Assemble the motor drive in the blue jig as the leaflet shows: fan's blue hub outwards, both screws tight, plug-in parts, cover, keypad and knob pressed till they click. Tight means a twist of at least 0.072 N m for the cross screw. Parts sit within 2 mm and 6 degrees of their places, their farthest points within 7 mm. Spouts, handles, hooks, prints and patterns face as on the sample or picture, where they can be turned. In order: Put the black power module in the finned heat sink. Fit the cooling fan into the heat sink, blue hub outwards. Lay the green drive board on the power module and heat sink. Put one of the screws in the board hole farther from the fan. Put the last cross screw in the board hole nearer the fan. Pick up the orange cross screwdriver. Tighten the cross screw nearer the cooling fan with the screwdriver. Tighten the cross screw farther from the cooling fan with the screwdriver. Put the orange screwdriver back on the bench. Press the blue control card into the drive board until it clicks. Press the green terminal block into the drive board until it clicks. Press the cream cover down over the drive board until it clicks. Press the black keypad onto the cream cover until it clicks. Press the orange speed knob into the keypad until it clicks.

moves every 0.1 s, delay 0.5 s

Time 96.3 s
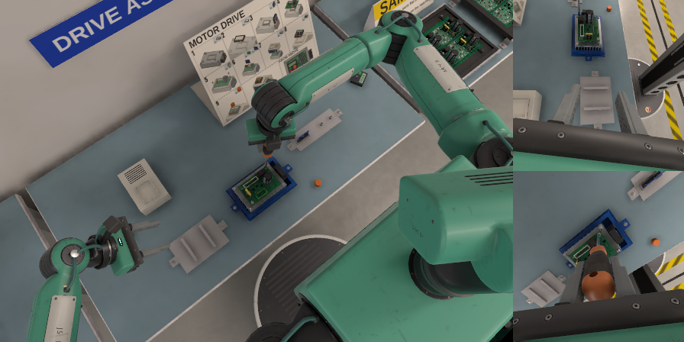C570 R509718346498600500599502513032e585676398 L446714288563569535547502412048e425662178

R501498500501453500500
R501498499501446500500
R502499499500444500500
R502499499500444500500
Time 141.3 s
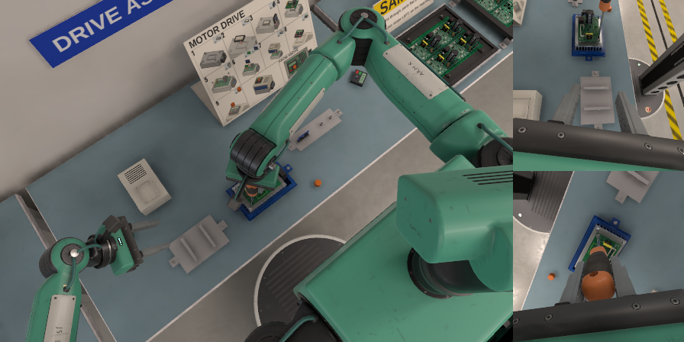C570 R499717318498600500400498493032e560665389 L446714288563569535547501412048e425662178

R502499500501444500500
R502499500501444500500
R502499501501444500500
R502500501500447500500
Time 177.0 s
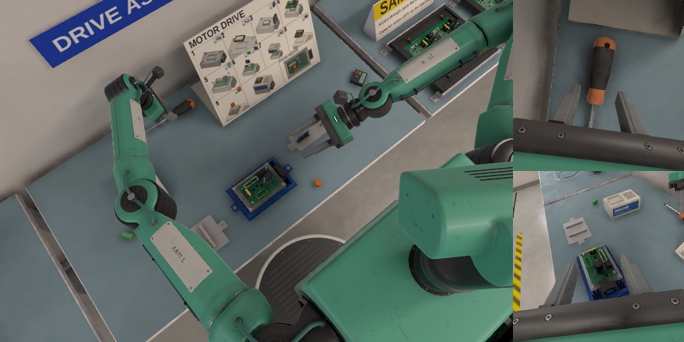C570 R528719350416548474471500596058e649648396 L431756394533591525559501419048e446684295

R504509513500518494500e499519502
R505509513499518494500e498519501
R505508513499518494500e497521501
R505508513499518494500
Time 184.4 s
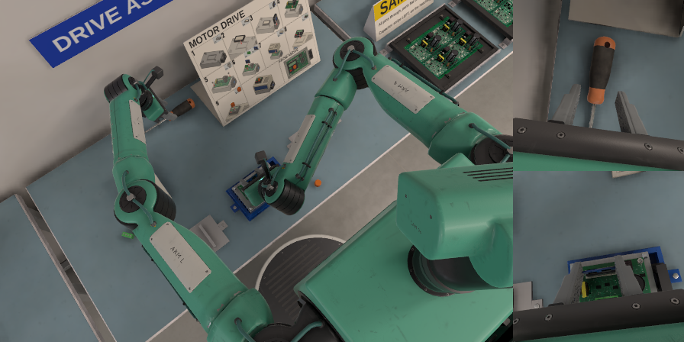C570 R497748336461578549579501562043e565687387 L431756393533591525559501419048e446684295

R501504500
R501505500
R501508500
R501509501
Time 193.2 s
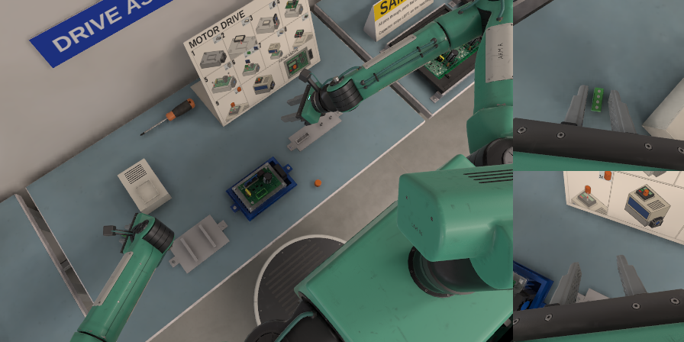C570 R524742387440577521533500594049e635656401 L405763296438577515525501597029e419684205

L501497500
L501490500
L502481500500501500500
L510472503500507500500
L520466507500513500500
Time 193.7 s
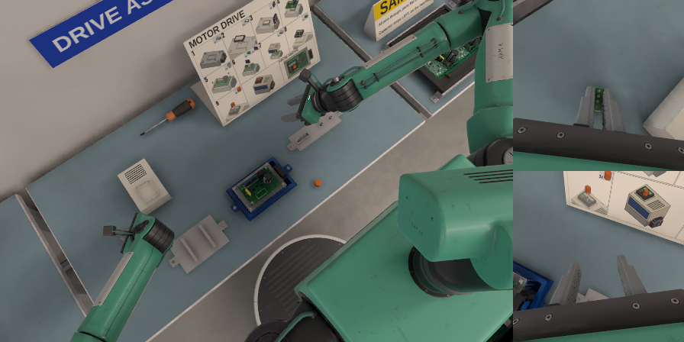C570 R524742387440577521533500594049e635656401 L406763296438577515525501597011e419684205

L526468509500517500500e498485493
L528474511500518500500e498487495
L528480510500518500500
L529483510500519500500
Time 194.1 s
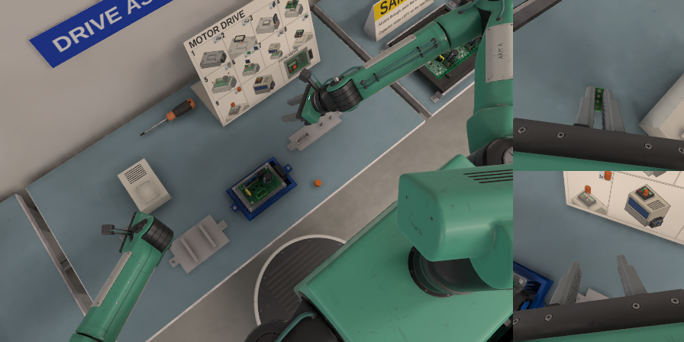C570 R524742387440577521533500594049e635656401 L406758296438577516526501596011e419681203

L529485510500519500500
L529487510500519500500
L530488510500519500500
L530489509501518499500
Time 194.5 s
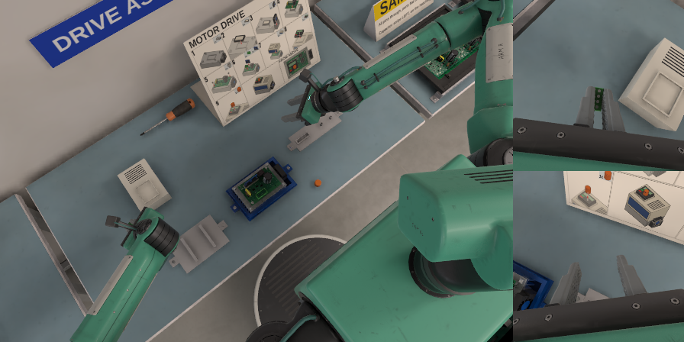C570 R524742387440577521534500594049e635656401 L417746301444577531549501587011e418676200

L530490509501518499500
L530491509500519500500e498496504
L530492509500519500500e498496507
L530494509500519500500e498498507
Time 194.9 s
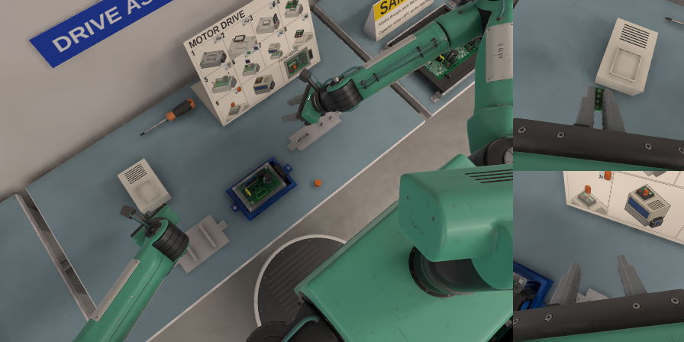C570 R524742387440577521533500594049e635656401 L430740305455577545572502569011e418674199

L530494508500519500500e498498507
L530494507500518500500e498498510
L530495508500518500500
L530496508500519500500
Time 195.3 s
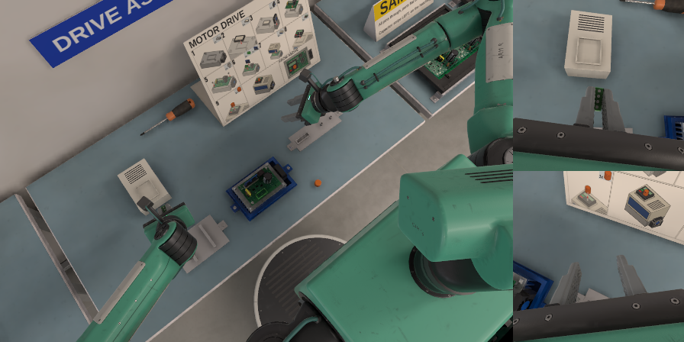C570 R524742387440577521533500594049e635656401 L442736310469578555588502547011e418672200

L531497508500519499500
L531497507500519499500
L530498506500519500500
L530499506500518500500e496497520
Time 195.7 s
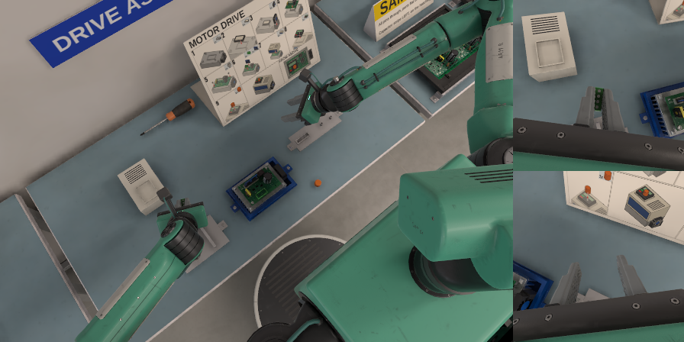C570 R524742387440577521533500594049e635656401 L455734314485578561598502521011e417672203

L530500507500518500500
L530501507500519500500
L530502506500519500500
L530502506500518500500
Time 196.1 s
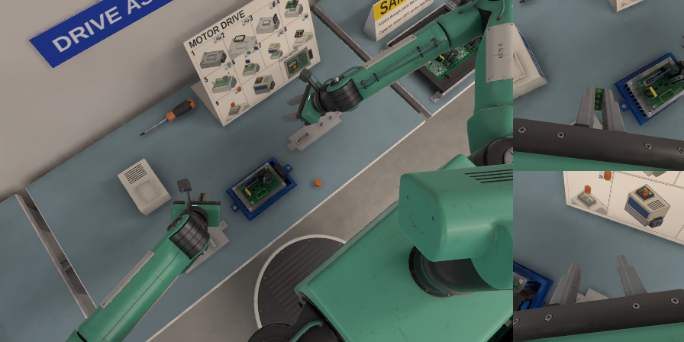C570 R524742387440577521533500594049e635656401 L470733318506578562599502489011e416672209

L530504505500518500500e499497530
L530506505500519500500e499496531
L530509505500519500500e500498532
L530513505500518500500e501499534
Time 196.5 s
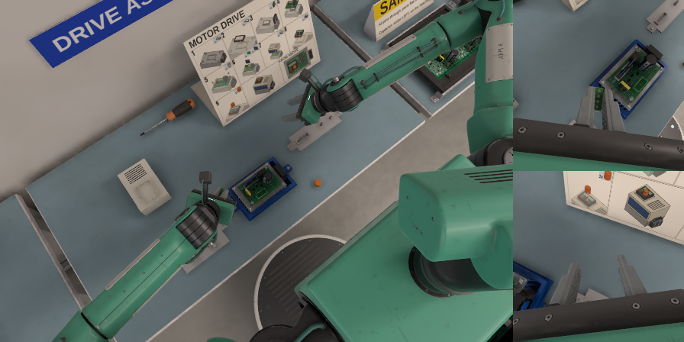C570 R524742387440577521533500594049e635656401 L482734322522578558592502462011e414671219

L527518505500517500500
L524523503500515500500
L516523501500510499500
L508518500
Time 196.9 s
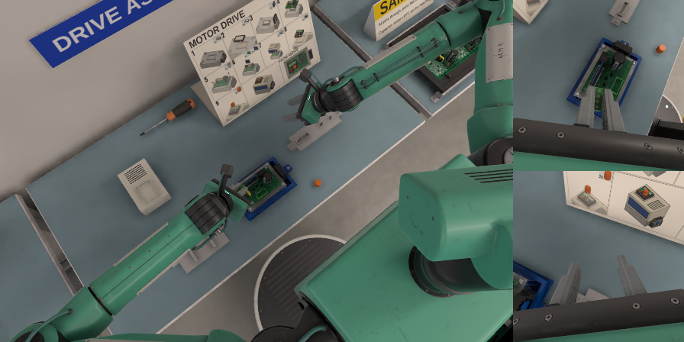C570 R524742387440577521534500594049e635656401 L494736324536579551580502440011e414671232

L502509499501501500500
hold
hold
L501499499
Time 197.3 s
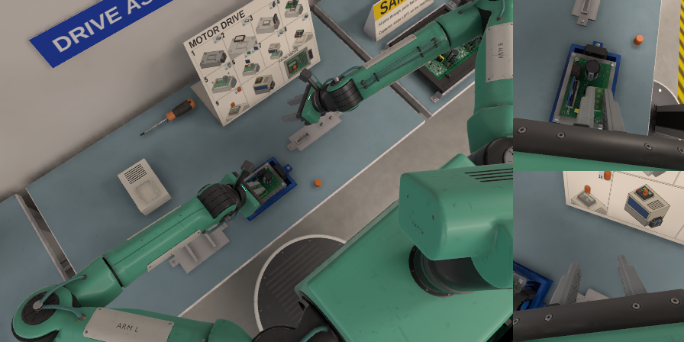C570 R524742387440577521533500594049e635656401 L505746327547579540563501422011e416673244

L501500499
L501503499499500500500
L500505499
L500505499
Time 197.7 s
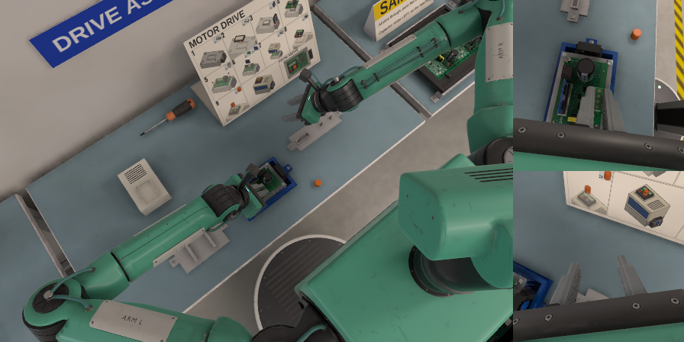C570 R524742387440577521533500594049e635656401 L505749327548578540562502422011e416675244

L500504499
hold
hold
hold
L501502499
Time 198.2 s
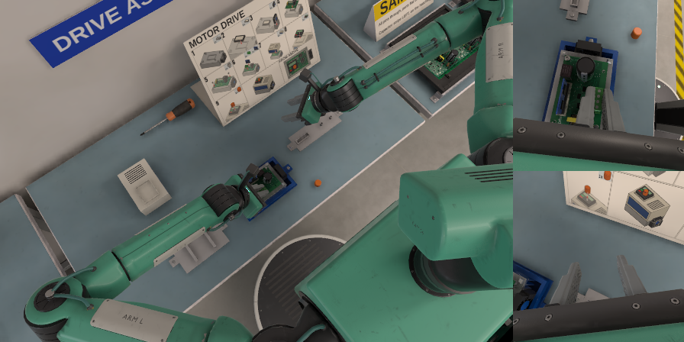C570 R524742387440577521533500594049e635656401 L505751327548579539562501422011e417676245

L501505499
L501506499
L501507500
L502510500e502502507
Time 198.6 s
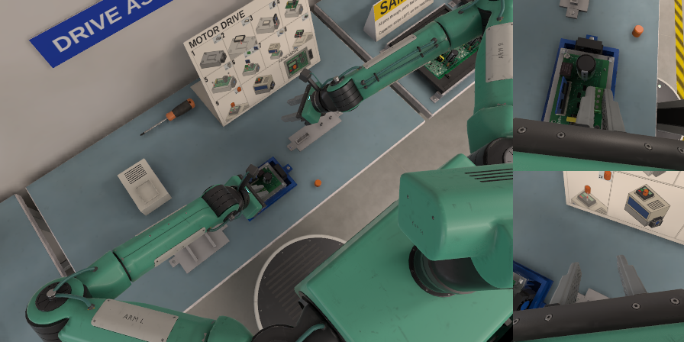C570 R524742387440577521533500594049e635656401 L505752327548579539562501422011e417677245

L502512500e502504506
hold
hold
hold
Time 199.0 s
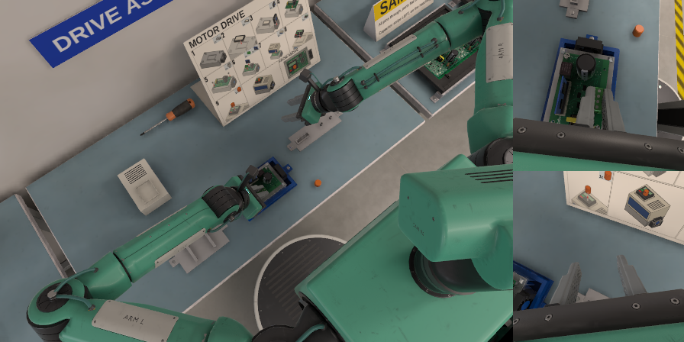C570 R524742387440577521533500594049e635656401 L505752327548578540562502422011e417677245

hold
L501515499
L501517499
L501517499
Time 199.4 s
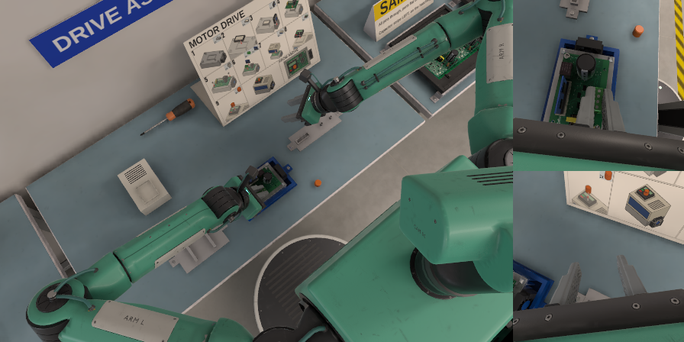C570 R524742387440577521533500594049e635656401 L505752327548578540562502422011e417677245

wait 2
L501512499
L501508499
L501504499
L501500499
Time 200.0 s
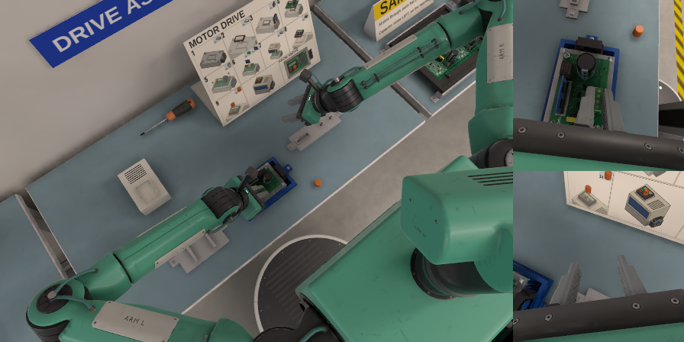C570 R524742387440577521533500594049e635656401 L505752327549577541562502422011e417677245

hold
hold
L501499499499500501510
L501499499499500501508
hold
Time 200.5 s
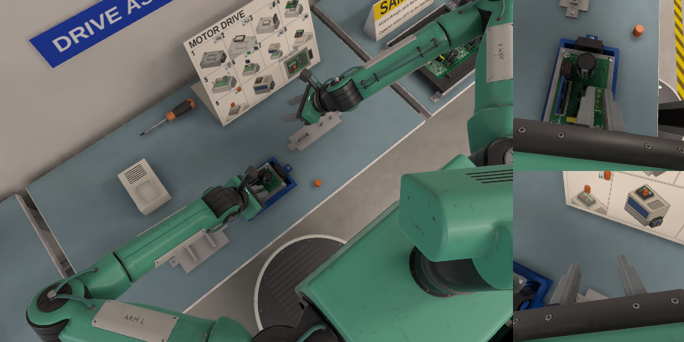C570 R524742387440577521533500594049e635656401 L505752327548578540562502422011e417677245

hold
L500497499
L500493499
L501489499
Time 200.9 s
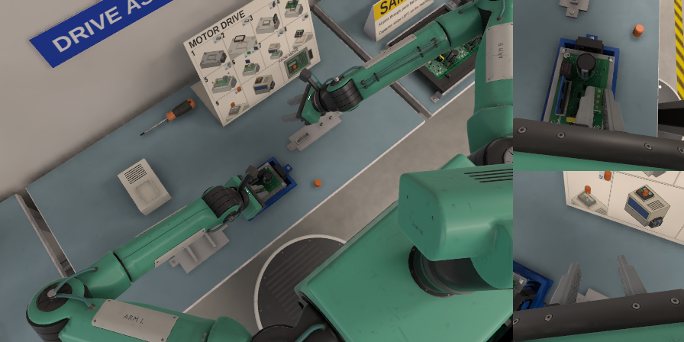C570 R524742387440577521533500594049e635656401 L505752327548578539562501422019e417677245

L501488499
L501491499
Le499495502
hold
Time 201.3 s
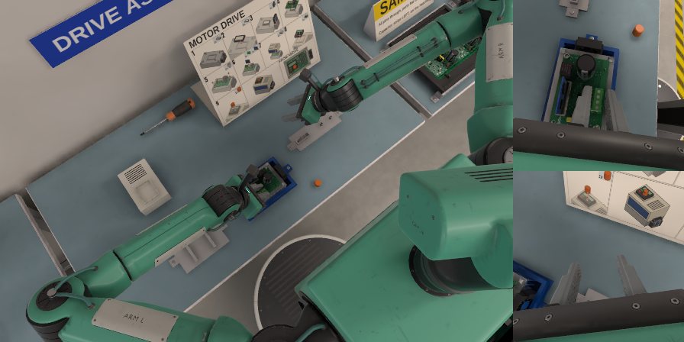C570 R524742387440577521533500594049e635656401 L505751327548579539562501422019e417676245

L500500499
hold
hold
hold
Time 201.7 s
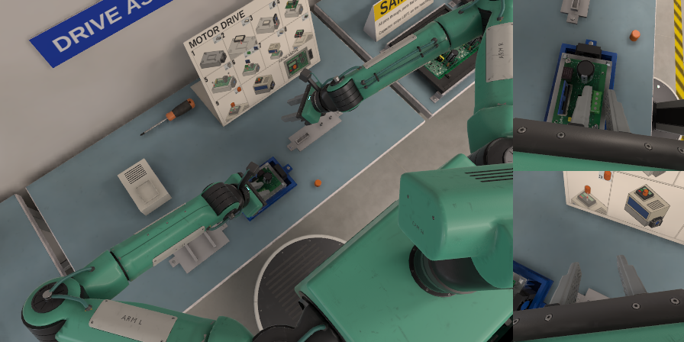C570 R524742387440577521533500594049e635656401 L506747327548579539562501422019e416674245

L500500499
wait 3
L496495499500497500540
L489491500500494500540
L480491501501490500540
L473492503501487500540
L468493503500484500540
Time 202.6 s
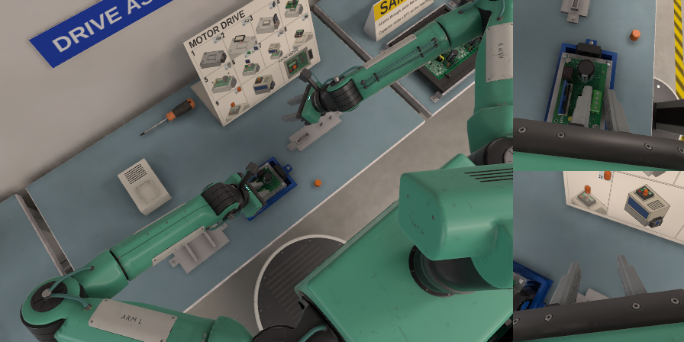C570 R524742387440577521533500594049e635656401 L505748327548579539562501422019e416674245

L466495503500482500527e498500476
L465496504501482500500e499501477
L464497504501482500500e500501479
L464498504500482500500
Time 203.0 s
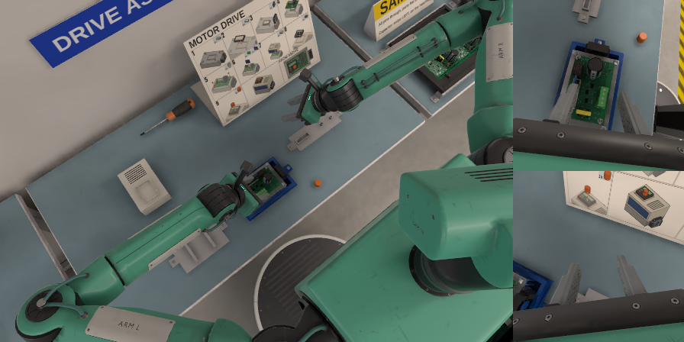C570 R524742387440577521533500594049e635656401 L499745327543579545571502429073e415673237

L464498503500482500500
L464498503501482500500
L464499503501482500500
L464500503501482500500
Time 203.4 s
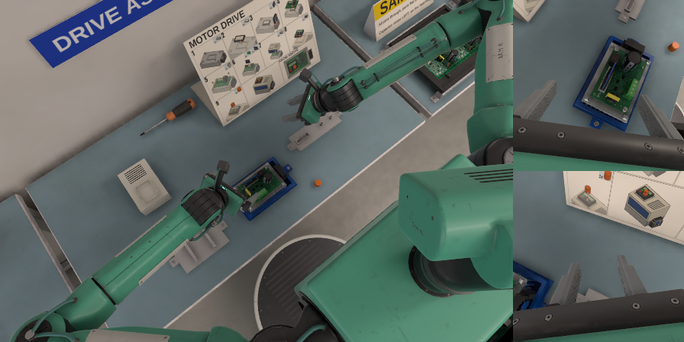C570 R524742387440577521533500594049e635656401 L484743329530578555587502450110e414673227

L464500502500482501500
L465500502500482501500e501502495
L464500502501482500500e501501496
L464500502501482500500e501502497
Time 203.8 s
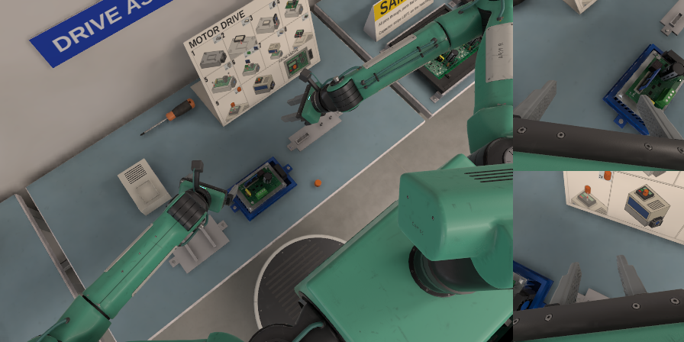C570 R524742387440577521533500594049e635656401 L466742331513577562598501478110e415675219

L464501502501482501500e501504499
L464502502500482501500
L465503501500482500500
L464503501501482501500
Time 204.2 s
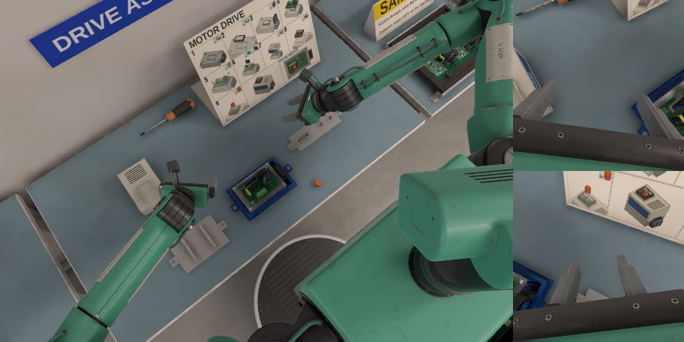C570 R524742387440577521533500594049e635656401 L452742332497577564600502502110e416676215

L464504501501482501500
L467505500500483500500
L471506500500485500500e500503509
L479508500500489501500
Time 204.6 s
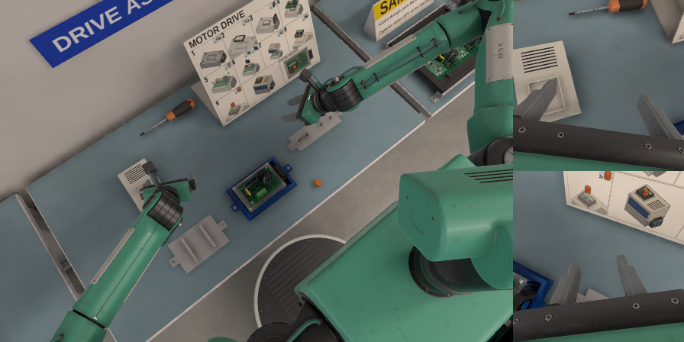C570 R524742387440577521533500594049e635656401 L434743332478577561595501532110e416678214

L487508500500493501500
L494505499
L499501499500499500500
hold
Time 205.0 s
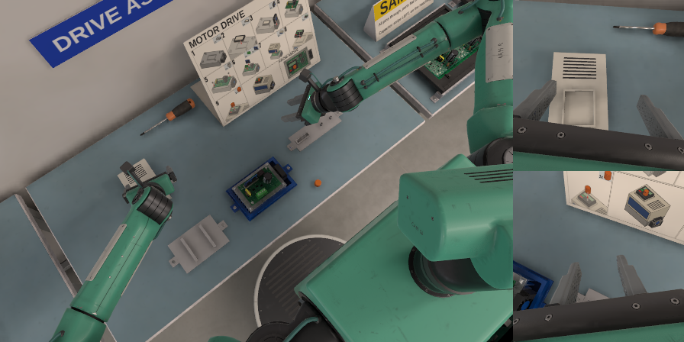C570 R524742387440577521533500594049e635656401 L421745333465576555585501553110e416680216

hold
hold
hold
hold
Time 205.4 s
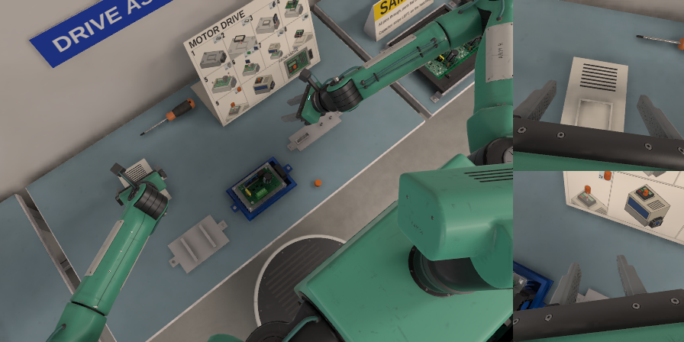C570 R524742387440577521533500594049e635656401 L415748333460576551580502560110e417681218

hold
L501498500
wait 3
L501505499
L501512499
L501519499
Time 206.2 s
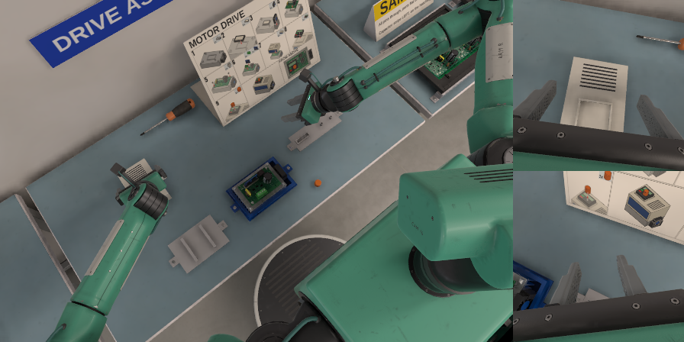C570 R524742387440577521533500594049e635656401 L416748333460576551580502560110e417681218

L500522499
L501519499
L501512499
L501506498
hold
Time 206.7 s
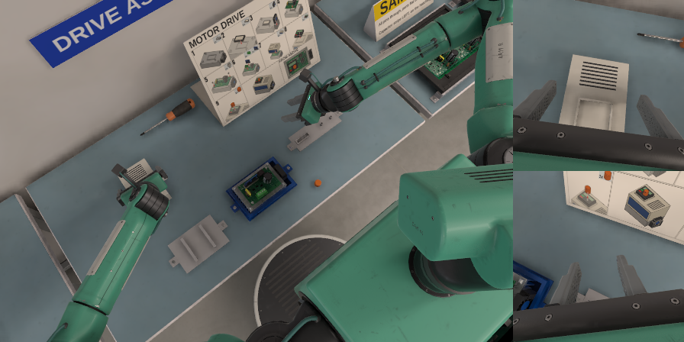C570 R524742387440577521533500594049e635656401 L416751333460576551580502560110e417684218

hold
hold
L500499500500500500468
hold
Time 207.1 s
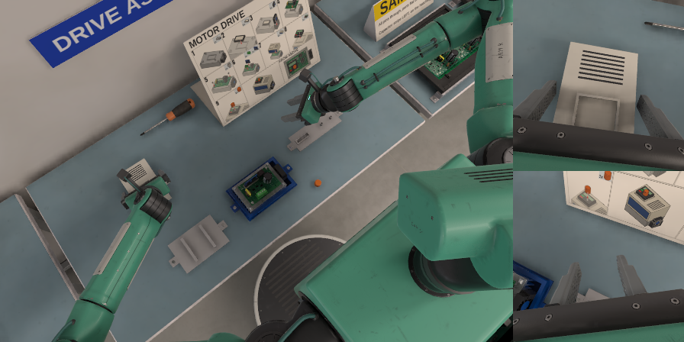C570 R524742387440577521533500594049e635656401 L416759333460576551580502560110e418687219

hold
L501499499
L501494499
L501486499e497492501
L509476500500504500500
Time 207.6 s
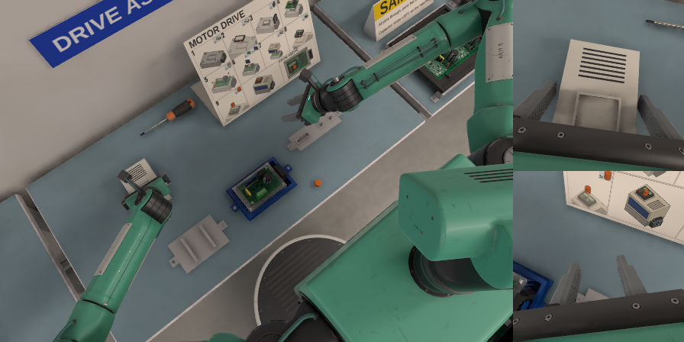C570 R524742387440577521533500594049e635656401 L415759333460576551580502560094e418687219

L524470501500511500500
L535470501501517500500
L539474500500519500500
L539479500500519500500
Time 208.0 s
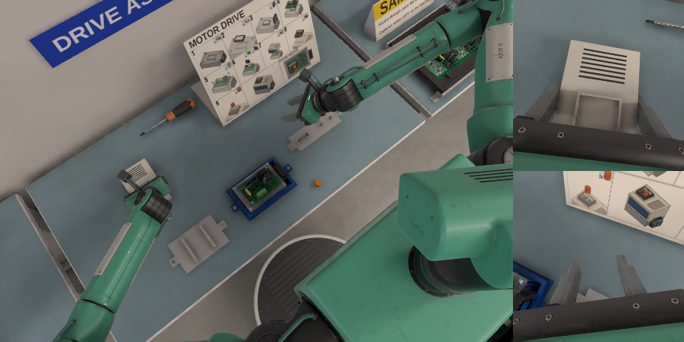C570 R524742387440577521533500594049e635656401 L416758333460576551580502560092e418685219

L539483501500519500500e497488501
L538485501500519500500
L538486500500520500500
L539488499500520499500
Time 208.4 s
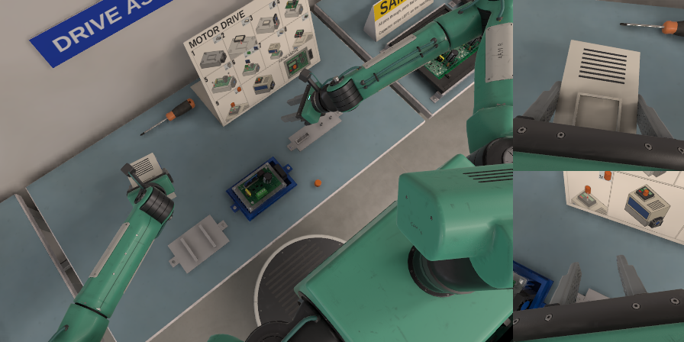C570 R524742387440577521533500594049e635656401 L426746333470576558590502545092e416680216

L539488499500519499500
L539490499500519500500e497492510
L539490499500519500500e497491513
L540491499500519500500e497492514
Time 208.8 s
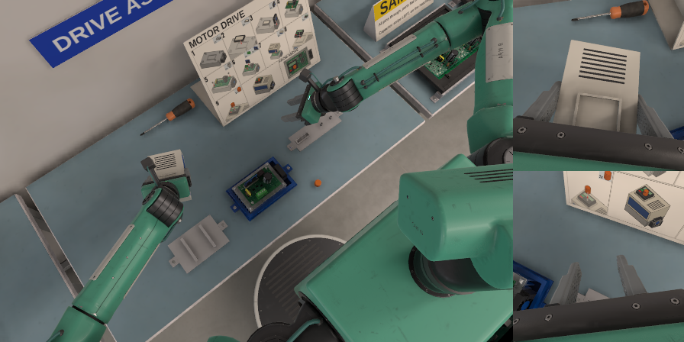C570 R524742387440577521534500594049e635656401 L445739334490576564599502513092e415676216

L539493499500519500500e498493517
L539494498500519500500e498492519
L539494497500519500500e499494520
L539495497500520499500e500495522
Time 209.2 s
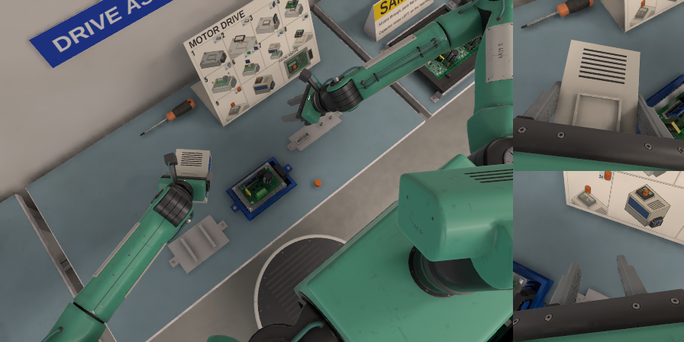C570 R524742387440577521533500594049e635656401 L462735334508576564599502485092e414672220

L538497498500520499500e500495524
L538499498500519500500e501495528
L538500497500519500500
L535505496500518500500
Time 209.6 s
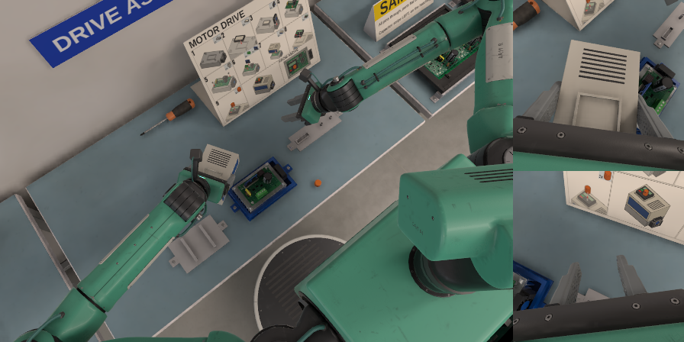C570 R524742387440577521533500594049e635656401 L476733334524577560592502461092e414670227

L530512497500515500500
L521519497500510500500
L510523498
L502524498e503512504
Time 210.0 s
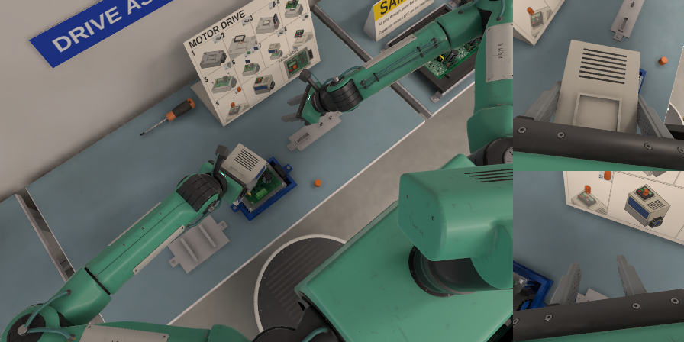C570 R524742387440577521533500594049e635656401 L493732334540577550576502436092e414668239

L500520498501500500500
L500513499
L501506499500500500500
hold
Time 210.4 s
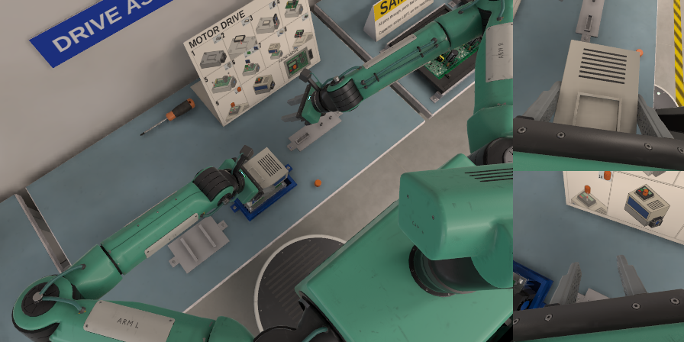C570 R524742387440577521533500594049e635656401 L504739334549577541563501422092e416672247

hold
hold
hold
hold
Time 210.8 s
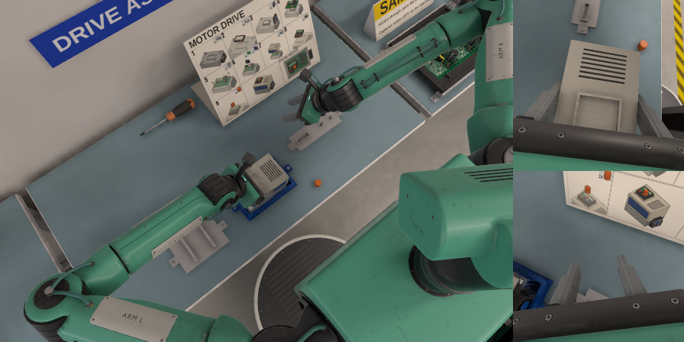C570 R524742387440577521533500594049e635656401 L504747333549577541562502422092e417676247

L499499498
hold
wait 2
L501503499
L500506499
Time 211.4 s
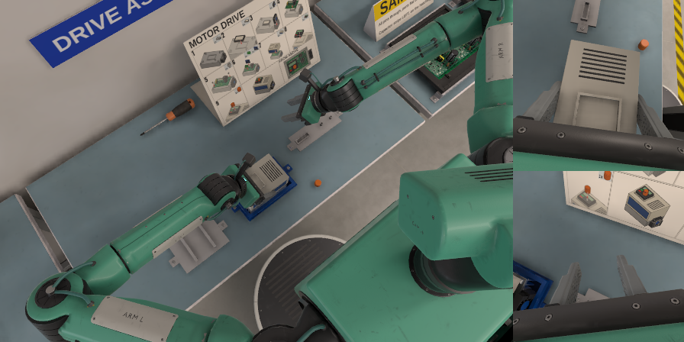C570 R524742387440577521533500594049e635656401 L504747333549577541562502422092e417675247

L500506499
L500504499
L501502499
hold
hold
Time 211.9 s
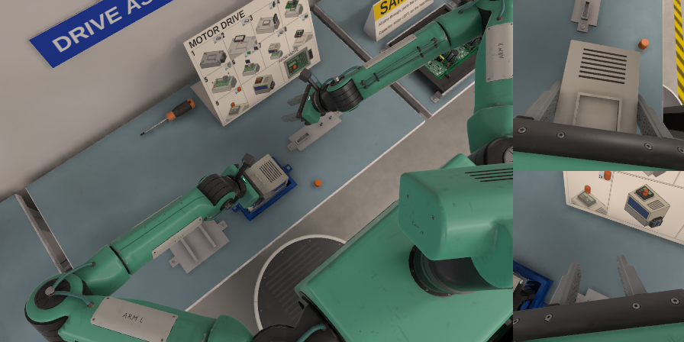C570 R524742387440577521533500594049e635656401 L504748333549577541562502422092e417676247

L500502499
L500504499
L501505499
L501507499
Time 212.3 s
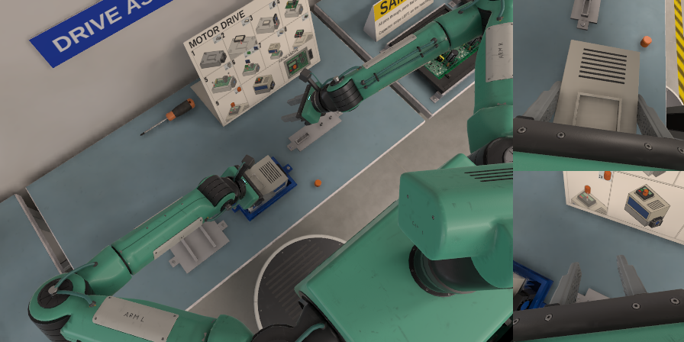C570 R524742387440577521533500594049e635656401 L504750333549577541562502422092e417677247

L501509499
L501510499
L501510499
hold
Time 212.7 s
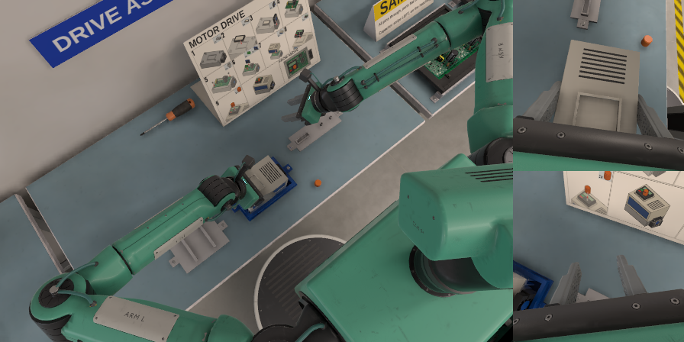C570 R524742387440577521533500594049e635656401 L504750333549577541562502422092e417678247

hold
L501507499
L501504498
L500501498
L500499498
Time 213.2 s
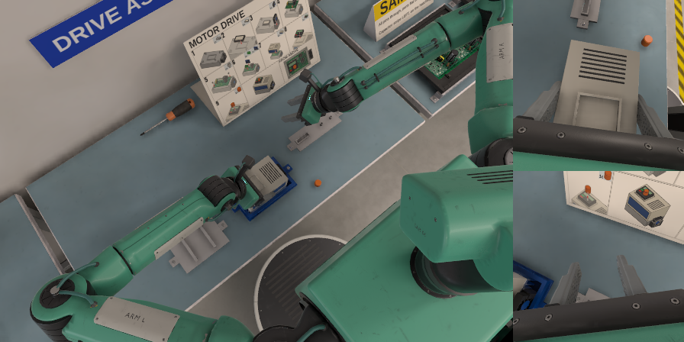C570 R524742387440577521533500594049e635656401 L504751333549577541562502422092e417678247

hold
hold
L500499498500500500518
hold
hold
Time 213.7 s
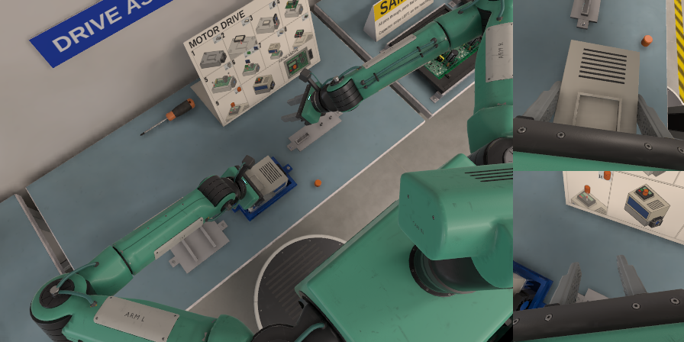C570 R524743387440577521533500594049e635656401 L504751333549577541562502422092e417678247

hold
L501496499
L501492499e499492504
L500486499e498488503
L501480499
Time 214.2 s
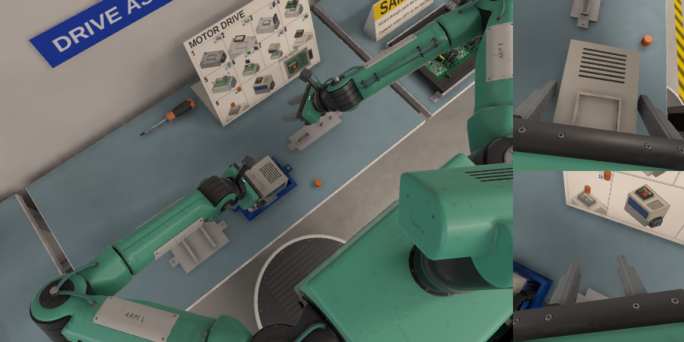C570 R524742387440577521533500594049e635656401 L504750333549577541562502422110e417678246

L501479499
L500484499
L500491499
L500496499
